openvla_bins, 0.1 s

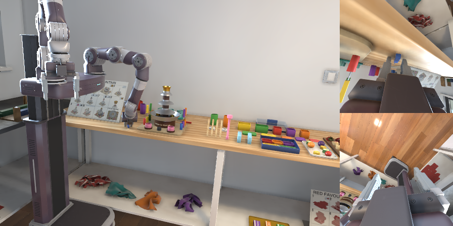R -399 -64 947, -6 96 26, -87 8 -48, 94. L -274 73 1694, -22 50 84, -97 0 -25, 29. Base. Camera 1337, 6 -97 -25

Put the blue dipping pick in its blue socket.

128 128 128 128 128 128 255 128 128 128 128 128 128 22 128 128 128
